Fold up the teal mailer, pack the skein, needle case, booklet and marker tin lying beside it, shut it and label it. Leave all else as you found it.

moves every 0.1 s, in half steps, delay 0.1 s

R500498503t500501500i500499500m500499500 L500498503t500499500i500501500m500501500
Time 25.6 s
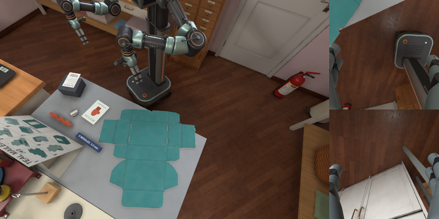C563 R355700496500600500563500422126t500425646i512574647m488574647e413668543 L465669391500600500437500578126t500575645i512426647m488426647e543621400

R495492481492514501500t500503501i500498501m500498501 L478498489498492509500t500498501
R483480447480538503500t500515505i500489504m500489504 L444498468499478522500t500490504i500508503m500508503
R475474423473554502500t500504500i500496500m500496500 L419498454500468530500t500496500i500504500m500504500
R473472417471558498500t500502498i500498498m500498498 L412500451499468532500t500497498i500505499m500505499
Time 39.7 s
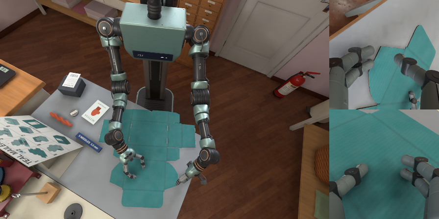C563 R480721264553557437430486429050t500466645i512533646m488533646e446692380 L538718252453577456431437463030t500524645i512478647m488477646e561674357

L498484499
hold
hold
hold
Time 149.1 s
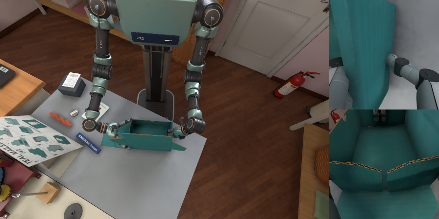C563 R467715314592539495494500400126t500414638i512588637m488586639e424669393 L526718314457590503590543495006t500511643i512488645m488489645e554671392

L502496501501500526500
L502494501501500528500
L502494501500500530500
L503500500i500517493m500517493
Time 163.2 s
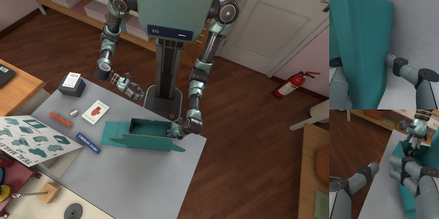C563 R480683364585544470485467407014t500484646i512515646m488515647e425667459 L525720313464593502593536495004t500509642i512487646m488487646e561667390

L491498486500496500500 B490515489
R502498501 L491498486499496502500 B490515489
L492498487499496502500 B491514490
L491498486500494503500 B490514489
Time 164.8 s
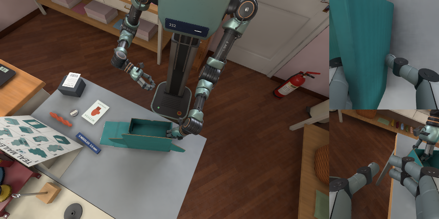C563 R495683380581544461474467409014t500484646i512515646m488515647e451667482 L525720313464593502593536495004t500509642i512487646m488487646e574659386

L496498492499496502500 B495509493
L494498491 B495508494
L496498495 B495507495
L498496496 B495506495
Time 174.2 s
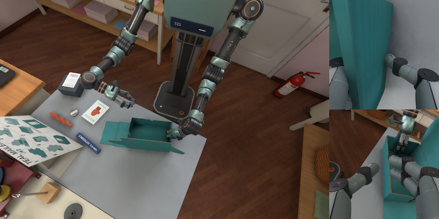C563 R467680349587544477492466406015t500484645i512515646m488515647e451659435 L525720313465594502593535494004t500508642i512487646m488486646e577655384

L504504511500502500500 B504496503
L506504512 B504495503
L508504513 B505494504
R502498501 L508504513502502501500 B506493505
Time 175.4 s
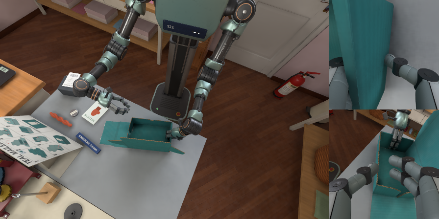C563 R461680339588544481496466406015t500484645i512515646m488515647e442659424 L525720313465594502593535494004t500508642i512487646m488486646e572661387

L513504522 B511489509
L514504521502504501500 B511488509
L516504522 B511488509
L517504523500504500500 B512487509
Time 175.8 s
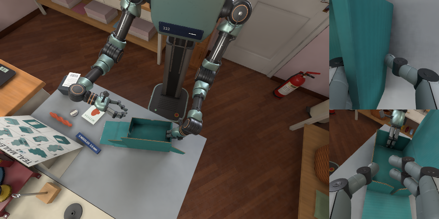C563 R458680334588544483499466406015t500484645i512515646m488515647e437659418 L525720313465593502593536494004t500508642i512487646m488486646e569664388

L517504523500504500500 B512487509
L516504522500504500500 B512487509
L516504522500504500500 B512488509
L516504522 B512488509
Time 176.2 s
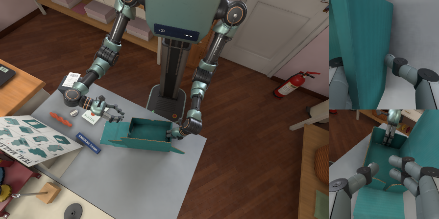C563 R455680328589544485501466406015t500484645i512515646m488515647e431659412 L525720313465594502593535494004t500508642i512487646m488486646e566666389

L517504523502504501500 B512488509
L517504523 B512487509
L516504522500504500500 B512487509
L514504521500504500500 B511488509
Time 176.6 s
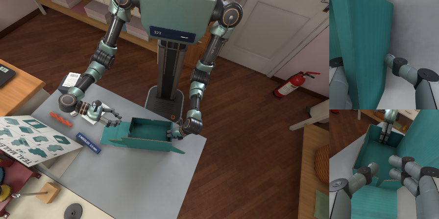C563 R453680322589544488504466406015t500484645i512515646m488515647e426659405 L526721313464593502593536494004t500508642i512487646m488486646e563668390

L514504521500504500500 B511488509
L516504522 B511488508
L514504521502502501500 B511489508
L514504521502504501500 B511489508
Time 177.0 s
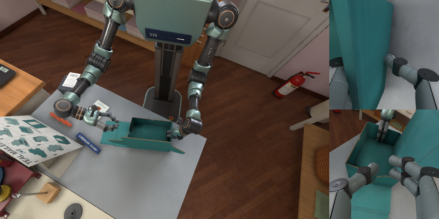C563 R450680316589544490506466406015t500484645i512515646m488515647e422659399 L526720313465594501593535494004t500508642i512487646m488486646e560670390

L514504518 B510490507
L514504518500504500500 B509490507
L512504517 B508490507
L512504517500502500500 B508491506
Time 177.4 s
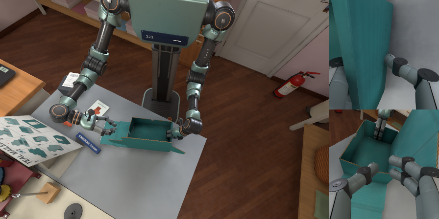C563 R448680311589544492508466406015t500484645i512515646m488515647e418659393 L526720313465593502593535494004t500508642i512487646m488486646e558671390

L512504517 B508492506
L511504516502502501500 B507493505
L510504513 B506493505
L510504513500502500500t500495498i500510496 B505494504
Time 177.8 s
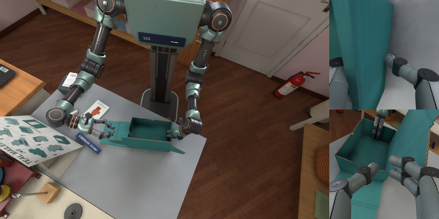C563 R446680307589544494510466406015t500484645i512515646m488515647e415659389 L526720313464593502593536494004t500508642i512487646m488486646e556672391

L509504512500502500500 B505495504
L507504510 B504496503
L508504509 B503497503
L507504508 B503497502
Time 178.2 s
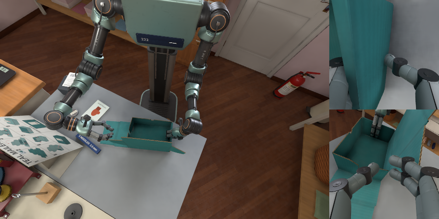C563 R445680305590544494511466407015t500484645i512515646m488515647e413659386 L526720313465593502593535494004t500508642i512487646m488486646e555673391

L507504508
hold
L502504504500502500500
hold
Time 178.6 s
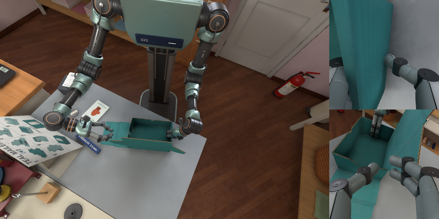C563 R445680304590544495511466407015t500484645i512515646m488515647e412659385 L526720313465594502593535495004t500508642i512487646m488486646e555673391

hold
hold
L503500500500502503500t500488494i500516493m500516493
R498500506497498500500t500499500i500501500m500501500 L503502500499502504500t500482489i500521489m500521489
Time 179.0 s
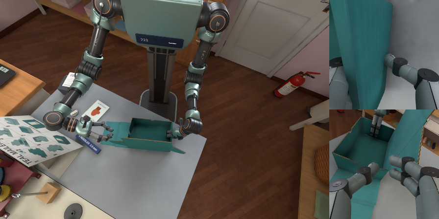C563 R445680305590544495511466407015t500484645i512515646m488515647e412659385 L526720313465594502593535494004t500508642i512487646m488486646e554673391

R480512533482488507500 L503504500499502504500t500481489i500522489m500521489
R458526561466476512500t500498500i500502500 Lt500480489i500523489m500522489
R444532578456470515500m500501500 L502502501499500502500
R444534578455470513500t500498500i500502500m500502500
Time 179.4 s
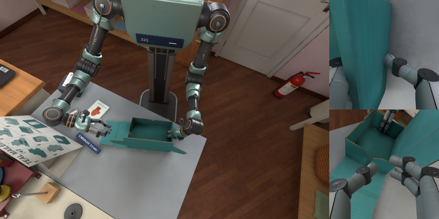C563 R439684313587549497524453415017t500482646i512517646m488516647e408660390 L526721313463593502592537492003t500507641i512487646m488487646e555673390

R445536576454468515500
R452536567456468515500t500498500m500502500
R463542539456468515500t500499500i500501500
R474552511455470516500t500499500i500501500
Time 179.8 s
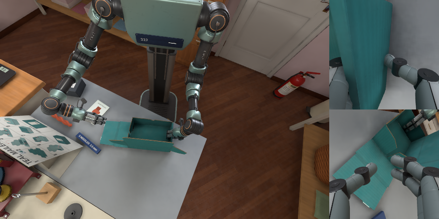C563 R428692328582557499546432443021t500480646i512518647m488518647e398659405 L526721313463593502592537493003t500507641i512487646m488487646e556673390

R480558497452468517500i500501500m500501500
R482556494455468516500t500499500i500502500m500501500
R483556492459470514500i500501500
R485552486466476512500
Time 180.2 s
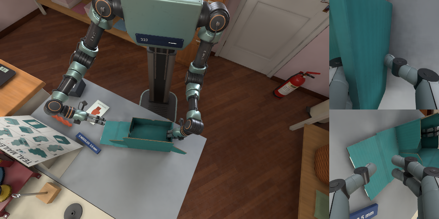C563 R423705327576565497564426480023t500480646i512519647m488519647e399660406 L526721313463593502592537493003t500507641i512487646m488487646e556673390

R491548476478486509500
R496542472
R500526480
R502508494
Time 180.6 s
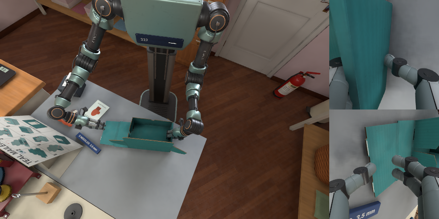C563 R421715322573568495568427495023t500479646i512520647m488520647e403661400 L526721313463593502592537493003t500507641i512487646m488487646e556673390

hold
hold
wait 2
R500496500
hold
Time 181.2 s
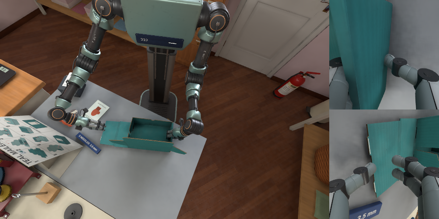C563 R421715322573568494568427495023t500479646i512520647m488520647e404661399 L526721312463593502592537493003t500507641i512487646m488487646e556673390

hold
hold
L500506503498500499500
L500508503498500496500
R500498500 L500510503499500494500
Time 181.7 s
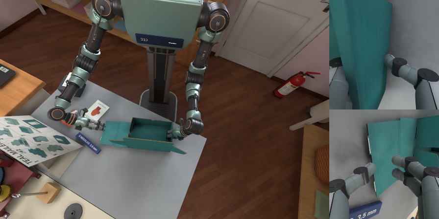C563 R421715322573568495568427495023t500479646i512520647m488520647e404661399 L526721312463593502593537492003t500507641i512487646m488487646e555673390

L500512503501500496500
L502514501
L502514501501500498500
hold
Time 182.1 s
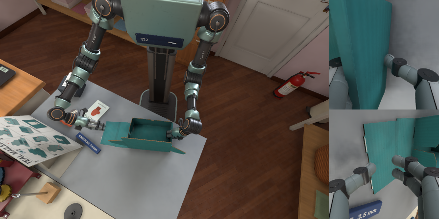C563 R420715322573568494568427495023t500479646i512520647m488520647e404661399 L526721312466594501594534492002t500507641i512487646m488487646e554673390

hold
R504516501 Lt500482490i500524488
R509528502498500499500
R514524501
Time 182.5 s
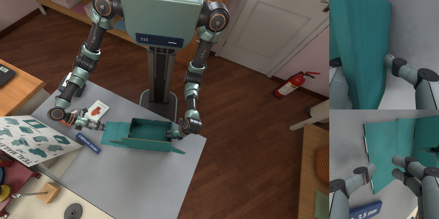C563 R421716322573568494568427495023t500479646i512520647m488520647e405661398 L526721312466594502594534492002t500507641i512487646m488487646e554673390

R518510499 Lt500481489i500521490m500522490
R521502499
R521498499
R521496499
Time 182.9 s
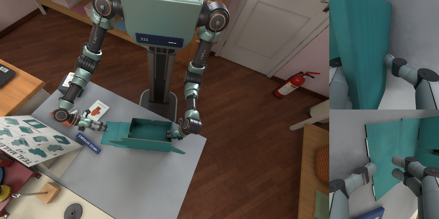C563 R423719322573568494568427495024t500479645i512520647m488520647e406662398 L526721312466594501594534492002t500507641i512487646m488487646e554673390

R521494499 L500512503
R518492499
R516490499
R514488501t500506499
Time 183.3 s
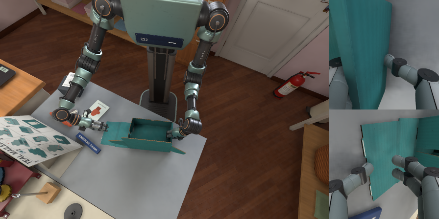C563 R424718322572569494569428495029t500474646i512520647m488520647e407663399 L526721312467594501594533492002t500507641i512487646m488487646e554673390

R513486500t500509499
R513486500t500510498
R516484499t500512498
R518480499t500512497
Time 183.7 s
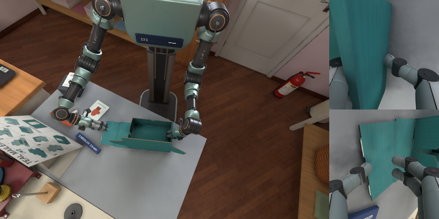C563 R424716321572569494569428495030t500473647i512520647m488520647e406663400 L526721312467594501594533492002t500507641i512487646m488487646e554673390

R521476499t500513497
R526472499t500514496
R531468499
R537468498t500513497
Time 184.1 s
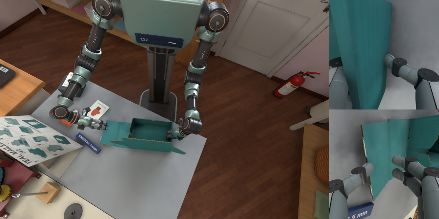C563 R425711321572570494569428495026t500476646i512520647m488520647e405663401 L527721312467594501594533492002t500507641i512487646m488487646e554673390

R544472498
R547478498t500505500
R544480498t500498502
R541482499t500493503
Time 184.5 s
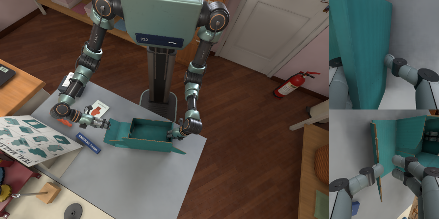C563 R432704321572569494569427495011t500492641i512520647m488520647e406664402 L527721312467594501594533492002t500507641i512487646m488487646e554673390

R534486498t500490504
R504486501t500488504
R470488503t500488504
R449502504t500491503
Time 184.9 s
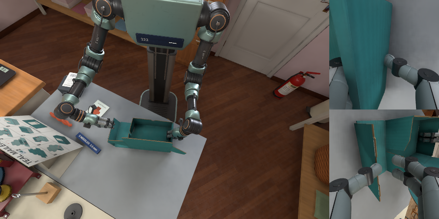C563 R437701321573568494568427495017t500486644i512520647m488520647e408665402 L527721312467594501594533492002t500507641i512487646m488487646e554673390

R446516504t500497501
R451528505t500500499
R459534504t500501499
R465542503
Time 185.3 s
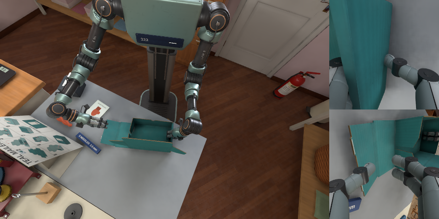C563 R426704321573568494568426495025t500478646i512520647m488520647e403662402 L527721312467594501594533492002t500507641i512487646m488487646e554673390

R472548501501500498500t500499500i500501500m500501500
R484552498499500494500
R496550495499500492500
R502534497
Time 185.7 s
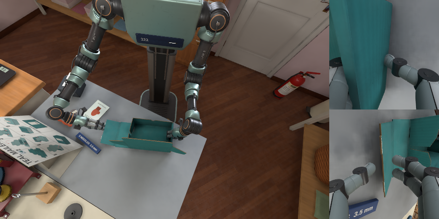C563 R420714322575566494566425495025t500478646i512520647m488520647e403661398 L527721312467594501594533492002t500507641i512487646m488487646e554673390

hold
hold
hold
R516500499500500497500
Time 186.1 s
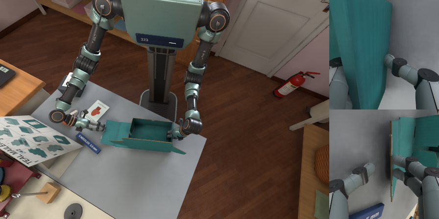C563 R421718321577564494564423495026t500478646i512521647m488520647e405661396 L527721312467594501594533492002t500507641i512487646m488487646e554673390

R534502498501502496500
R545502497501502496500
R544500498
R531490499500500497500
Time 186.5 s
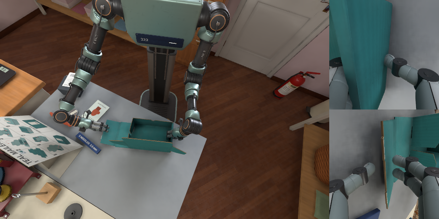C563 R426718321578562493562422495026t500478646i512521647m488520647e407662397 L527721312467594501594533492002t500507641i512487646m488487646e554673390

R521482499i500501500m500501500
R511472498
R507468500t500498500i500503500m500503500
R510464500500500497500i500502500
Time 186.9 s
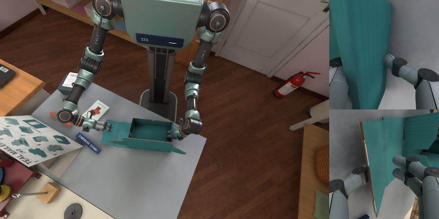C563 R431715320579561493561421495027t500477646i512521647m488521647e409664399 L527721312467594501594533492002t500507641i512487646m488487646e554673390

R514460501499500494500t500496500i500504500m500504500
R520452500499500494500t500496500
R527448498499500494500t500496500i500504500m500503500
R532444497500500493500t500496500i500504500m500504500
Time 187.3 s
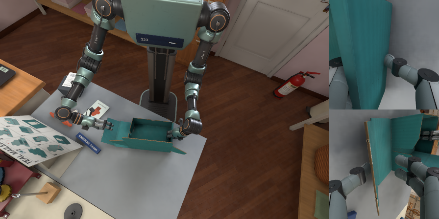C563 R434707320580559493559420495035t500473646i512525647m488525647e408664401 L527721312467594501594533492002t500507641i512487646m488487646e554673390

R540440497500500493500t500496499i500504500m500504499
R545444497500500493500t500495499i500505500m500505500
R552448497499500492500t500496499i500504500m500505500
R558452496499500492500t500495499i500505500m500506500
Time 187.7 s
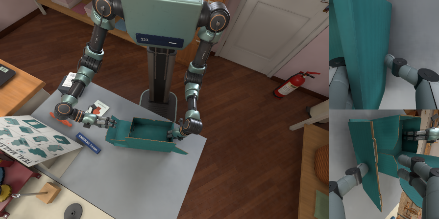C563 R442695319583556493556417495047t500466645i512529647m488529647e408665402 L527721312467594501594533492002t500507641i512488645m488488646e554673390

R561458496499500492500t500495500i500506500m500506500
R564464496499498492500t500495500i500506500m500506500
R566468495499498492500t500495500i500506500m500506500
R570474493499500492500t500496500i500505500m500505500
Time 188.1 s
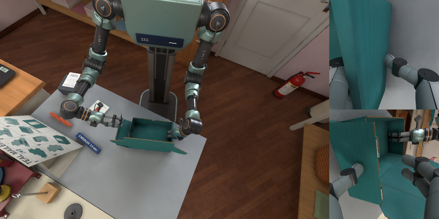C563 R455686318586551493551414496061t500458645i512536647m488536647e414667401 L527721312467594501594533492002t500507641i512488645m488487646e554673390

R562480494500500493500t500495500i500506500m500506500
R516490499500500493500
R462502504t500496500i500506500m500505500
R432516506500500497500t500497500
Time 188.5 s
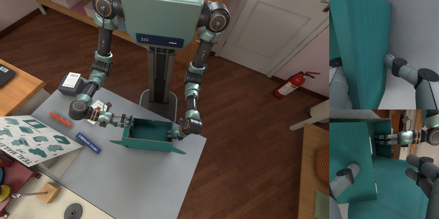C563 R465681317588547493547412496073t500452645i512542647m488542647e421669399 L527721312466594501594534492002t500507641i512487645m488487646e554673390

R432522506500500497500t500495500i500505500m500505500
R438528506
R445532503t500495500i500504500m500505500
R449540504t500495500i500504500m500504500
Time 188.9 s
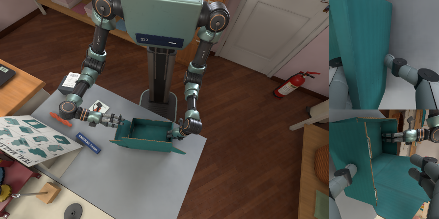C563 R451686319589545493545411496082t500448645i512547647m488547647e411666401 L527721312467594501594533492002t500507641i512487645m488487646e554673390

R455544503
R472530504t500501501
Rt500503501
hold
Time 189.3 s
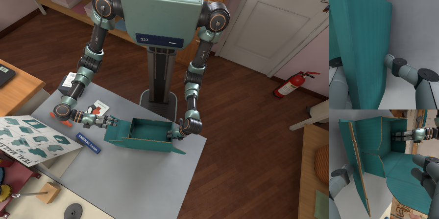C563 R442694319589545493545411496090t500444645i512551647m488551647e408664401 L527721312467594501594533492002t500507641i512487645m488487646e554673390

Rt500502500
hold
R502508501t500499500i500503500m500503500
R503530500500500497500
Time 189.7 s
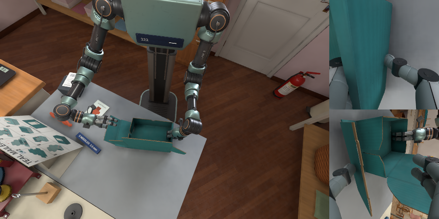C563 R442694319589545493545411496087t500447646i512551647m488551647e408664401 L527721312467594501594533492002t500507641i512487645m488487646e554673390

R506550499501500496500t500497500i500504500m500504500
R508556499501500496500
R514546498500500497500t500496500i500504500m500504500
R530528497500500497500
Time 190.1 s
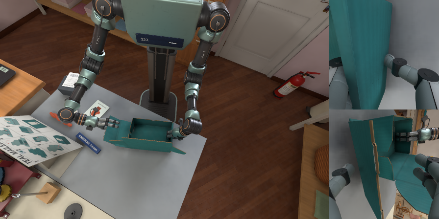C563 R443703319590543493543410496093t500445646i512555647m488554647e411665399 L527721312467594501594533492002t500507641i512487645m488487646e554673390

R538508496500502497500t500496500i500504500m500504500
R537490498500502497500
R530476500498500496500t500496500i500504500m500504500
R530466500499500492500
